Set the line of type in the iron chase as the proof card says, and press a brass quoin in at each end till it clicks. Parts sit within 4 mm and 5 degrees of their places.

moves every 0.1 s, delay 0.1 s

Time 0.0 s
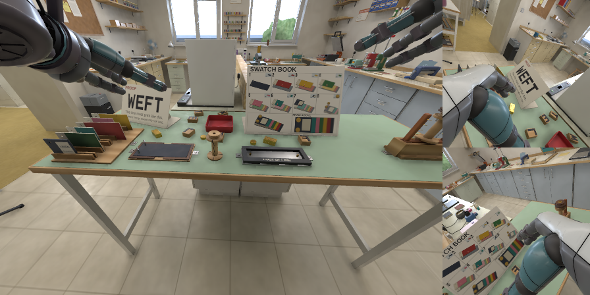C536 R581504339459567562589515543119t521486652i530630654m506630655e666502230 L449521343542558570588493453119t521514652i530370654m506370654e349533269

hold
R500498500 L500497500e504506505
R500491499e499488495 L500491499e509515512
R500483499e498476491 L501483499e514519517
R500476498e497468488 L501477499501500500500e518517518
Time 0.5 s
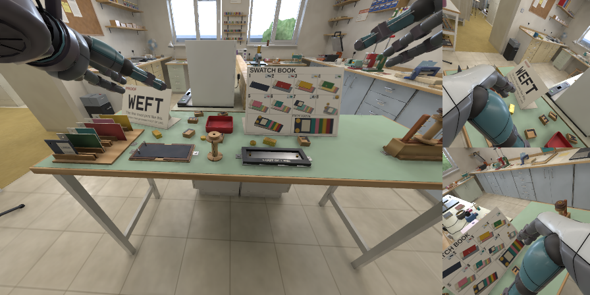C536 R581503339459567562589515543119t521486652i530630654m506630655e665501229 L449521343542558570588493453119t521514652i530370654m506370654e350537272

R500472498501500500500e497465489 L501473500e520512518
R500472499e496465490 L500473500e519505515
R501475500e497468492 L500475501e513495508
R500477501e497469493 L500477500e507486503
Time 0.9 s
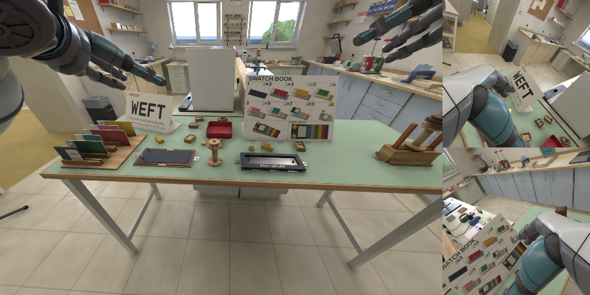C536 R581502341459567562589515543119t521486652i530630654m506630655e664497227 L448519345542557570588493453119t521514652i530370654m506370654e357551281

R500478500e497471494 L500478500e504483500
R500478500e497471494 L500478500e503482499
R500478500e497471494 L500479501e502481498
R500479500e497470494 L500479501e502481498
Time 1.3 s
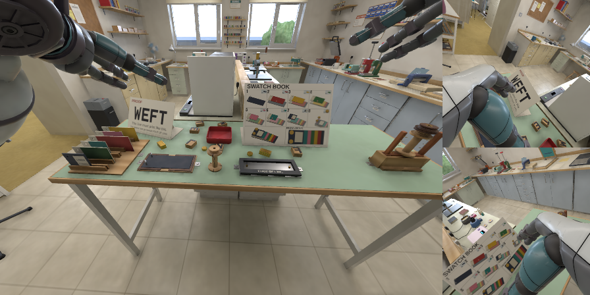C536 R580502344459567562589515543119t521486652i530630654m506630655e662495227 L448519348542557571588493453119t521514652i530370654m506370654e359554284

R500480501e497470494 L500481501e502482498
R500483501499500500500e498472495 L500483501e501483496
R500490501e498478496 L500491501499500500500e500489497
R500497501e499489497
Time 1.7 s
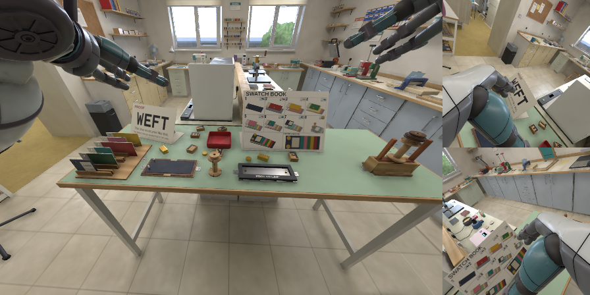C536 R580504346459567562589515543119t521486652i530630654m506630655e661492227 L448521350542557570588493453119t521514652i530370654m506370654e360556285

hold
R500500501
hold
hold
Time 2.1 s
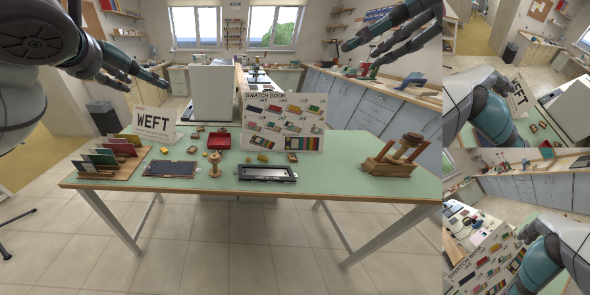C536 R580505347459567561589515543119t521486652i530630654m506630655e661490226 L448522350542558570588493453119t521514652i530370654m506370654e360556284

hold
L500500500i499500500m500506500
Li496500500m500535495
Li494500499m501564471
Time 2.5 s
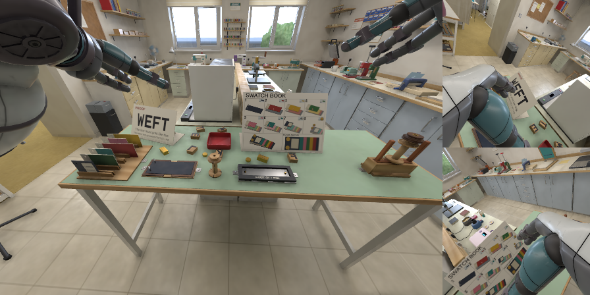C536 R580505347459567561589515543119t521486652i530630654m506630655e661490226 L448522350542558570588493453119t521514652i529370654m506374654e360556285

Li493500499m502563449
Lm503538447
Lm502513467
hold
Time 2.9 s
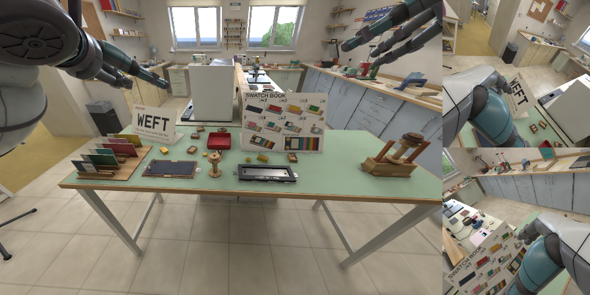C536 R580504347459567561589515543119t521486652i530630654m506630655e661490226 L448522350542558570588493453086t521514652i522370653m508444601e360556285

Lm500501496
hold
Rm500499500
Ri498500500m500485501
Ri495500500m500447484
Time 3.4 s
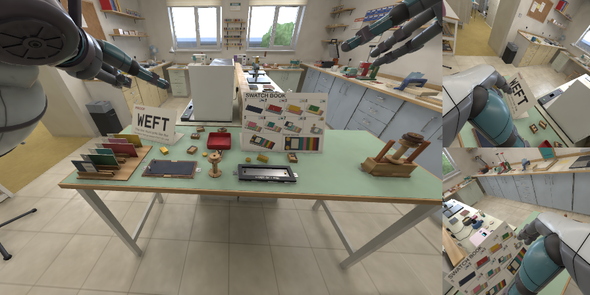C536 R580504347459567561589515543119t521486652i530630654m506629655e661490226 L448522350542558570588493453086t521514652i522370653m508445593e360556285

Ri493500499m502430455
Ri494500499m503445446
Rm502477460
hold
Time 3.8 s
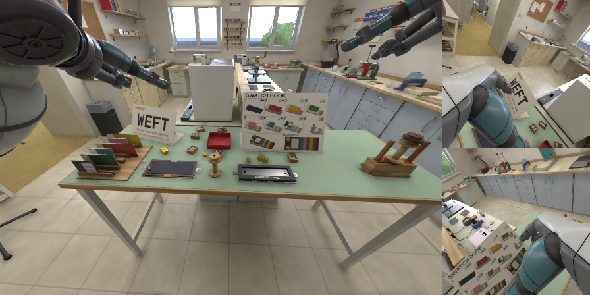C536 R580504347459567561589515543086t521486652i523629653m508557607e661490226 L448522350542558570588493453086t521514652i522370653m508445593e360556285

Rm500498492
Rm500500494
Rt500501500i499492502 Lt500499500i500509502
R500502498501498500500t500504501i500488502 L499502501500501501500t500495501i500512502e495497495
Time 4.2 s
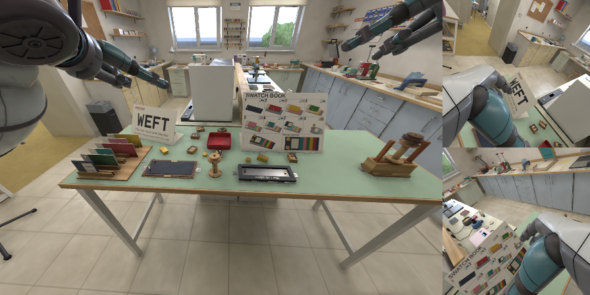C536 R580504347459567561589515543085t521486652i522629653m508554594e661490226 L448522350542558570588493453085t521514652i522371653m508445593e360556285

R500505495501496500500t500508501i500486501 L497506503499503503500t500492501i500514501e491495490
R500511491503492499500t500510501i500488500 L494511506498506506500t500490501i500511500e485498483
R499515489504489498500t500511500i500490500 L491515508498508508500t500490500i500510500e484503480
R497519489506487497500t500510500 L489519510498510510500t500490500e484505477
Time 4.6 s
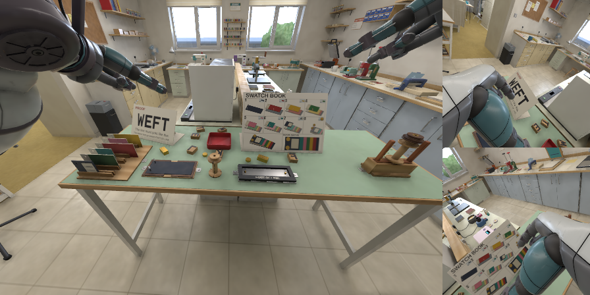C536 R580507344455566560586513550067t522496653i522612654m508555593e664498226 L447525352542561567586497449067t522504653i522388654m508445593e357555281

R496519489506486497500t500511500i500495500 L489521511497511510500t500489500i500506500e483507476
R494518492506487497500t500506500 L488521512497511510500t500494500e484505476
R491517496506487496500t500505500e502583535 L489520511498510510500t500494500
R488516499507488495500i500496500e493581540 L489520510499510510500t500497500i500503500
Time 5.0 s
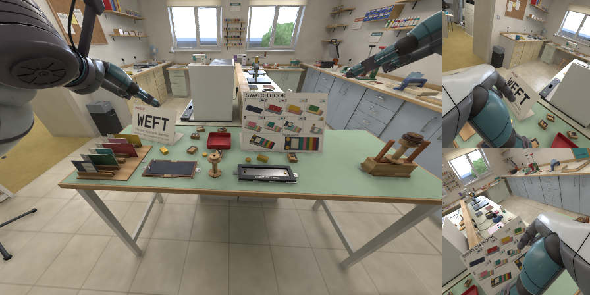C536 R577514340447563556575505566053t522507653i522606654m508555593e670529234 L442534356542570558577506437053t522493653i522395654m508445593e350557272

R484516501508488493500t500501500i500499500e488572538 L488521511499510511500t500499500i499500500
R481518505509487492500t500503500e488557525 L487525513498511513500t500498500
R479516508509486490500e491535512 L487524513499512514500i500499500
R477516510509487489500e495524507 L487526512499513514500
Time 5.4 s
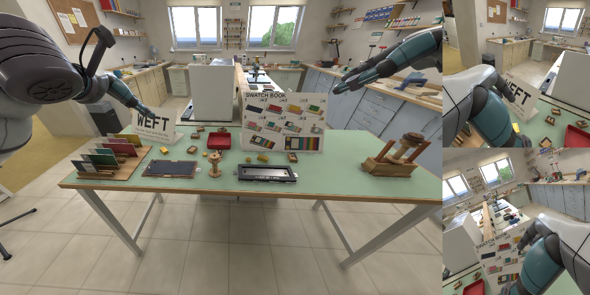C536 R571520341443562553562490578050t522509653i522604654m508555593e667557247 L438543360537578550565517426050t522491653i521395654m508445593e345559265

R475515513510487489500e496510504 L487526512500513514500
R472515516510488489500e499502504 L487527513500512514500
R471514520509488488500e498496510 L487526513501511514500
R471513522509488488500 L487526513500511515500
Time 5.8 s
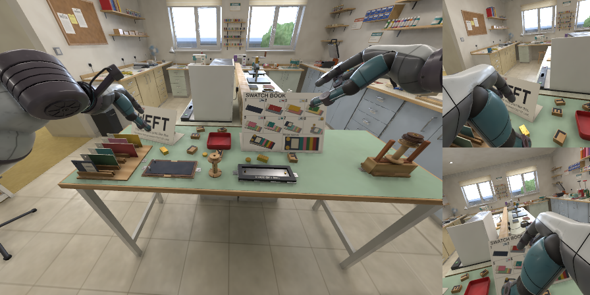C536 R561527346444565552544470585049t522511653i522605654m508555593e666562249 L432554365529585544547528416049t522490653i522395654m508445593e342560258

R470512524509488487500 L488526513500511515500
R469513525509489487500 L488526513501511515500
R468513527508489487500 L488526512501511515500
R466513527508489486500 L488526511501511515500
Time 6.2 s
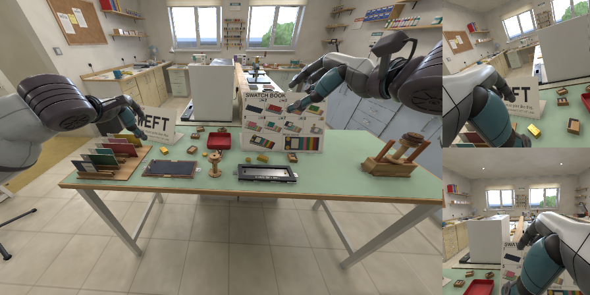C536 R549532356449570551523454586049t522511653i522605654m508555593e661566260 L427564370516590541526536411049t522490653i522395654m508445593e340561254

R466513528507489486500 L489525511501510516500
R466514529507489486500 L489525511501510516500e498500495
R467514530507490486500 L490523511502509514500e498499495
R466514530507490485500 L491520509501507512500
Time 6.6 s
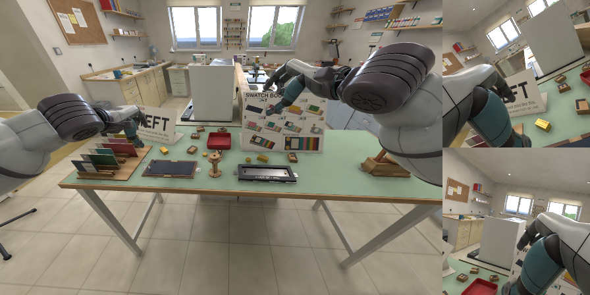C536 R535538367456575550499444583049t522511653i522605654m508555593e651574277 L422575375501591541504540409049t522490653i522395654m508445593e339562252

R466515530506489485500 L494516506501505510500
R465515531505489485500 L496510504501504507500
R466516532505489485500 L497505502
R465517532505489485500 L499501501
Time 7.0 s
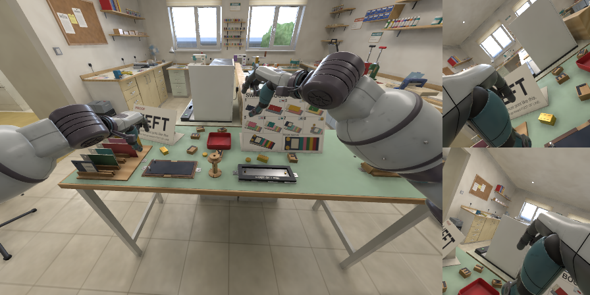C536 R522544380465579550474441576049t522511653i522605654m508555593e639577290 L419580378493590542493542409049t522490653i522395654m508445593e339563251

R466519532504489485500
R466519532504489485500
R466520532504489485500e472492527
R465521532503489485500
